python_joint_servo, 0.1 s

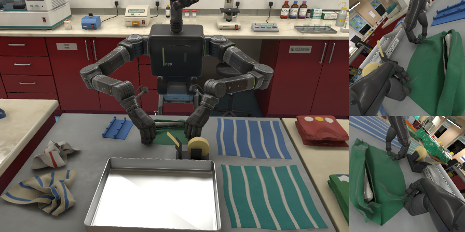R joints 85 34 -71 82 81 -59 -9, 623 -96 812, 3 3 -100, 61 79 4, 1, tips 16 43 121, 21 58 123, 4 60 123, -12 59 121, -28 61 109. L joints 87 37 -76 92 70 -57 15, 603 93 813, 3 -3 -100, -76 65 -4, 10, tips 15 -38 122, 21 -63 125, 4 -63 124, -12 -60 122, -27 -62 109. Torso joints 169. Base. Camera 1634 68 1520, -86 -4 -51, -5 100 0
right.servo_j([1.479, 0.592, -1.241, 1.426, 1.409, -1.023, -0.150])
right.gripper.move(0.001)
right.move_thumb(0.016, 0.043, 0.121)
right.move_index(0.021, 0.058, 0.123)
right.move_middle(0.004, 0.060, 0.123)
right.move_ring(-0.012, 0.059, 0.121)
right.move_little(-0.028, 0.061, 0.109)
left.servo_j([1.515, 0.649, -1.329, 1.605, 1.217, -1.003, 0.262])
left.gripper.move(0.010)
left.move_thumb(0.015, -0.038, 0.122)
left.move_index(0.021, -0.063, 0.125)
left.move_middle(0.004, -0.063, 0.124)
left.move_ring(-0.012, -0.060, 0.122)
left.move_little(-0.027, -0.062, 0.109)
torso.move(0.169)
base.move(0.000, 0.000, 0.000)

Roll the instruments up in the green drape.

right.servo_j([1.473, 0.591, -1.244, 1.421, 1.409, -1.023, -0.154])
right.gripper.move(0.009)
right.move_thumb(0.016, 0.037, 0.123)
right.move_index(0.021, 0.060, 0.124)
right.move_middle(0.004, 0.060, 0.124)
right.move_ring(-0.012, 0.058, 0.121)
right.move_little(-0.028, 0.060, 0.109)
left.servo_j([1.509, 0.649, -1.334, 1.599, 1.216, -1.002, 0.257])
left.move_thumb(0.015, -0.038, 0.123)
left.move_index(0.021, -0.061, 0.125)
left.move_middle(0.004, -0.062, 0.124)
left.move_ring(-0.012, -0.059, 0.122)
left.move_little(-0.027, -0.061, 0.109)
